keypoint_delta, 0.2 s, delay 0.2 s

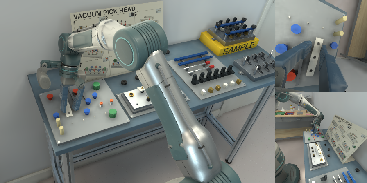R -190 805 753, -8 93 -37, -90 -23 -38, 29. Camera 824, 7 67 74, 99 -11 0

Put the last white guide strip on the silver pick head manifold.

R501506501488496494510501504
